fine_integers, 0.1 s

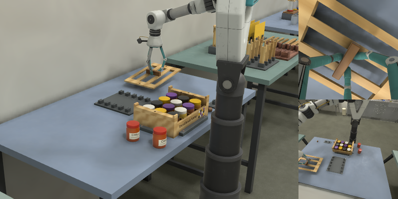R 531 -613 59, 0 0 -100, -17 -98 0, 25, tips 0 -18 201, 17 9 199, -18 8 199. Base. Camera -261 1488 800, 34 -87 -37, -93 -37 3
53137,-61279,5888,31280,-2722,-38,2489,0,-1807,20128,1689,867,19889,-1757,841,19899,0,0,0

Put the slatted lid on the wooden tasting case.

53076,-61133,10702,31282,-2720,-64,1021,0,-1095,19932,1520,332,19801,-1614,328,19783,1,4,0
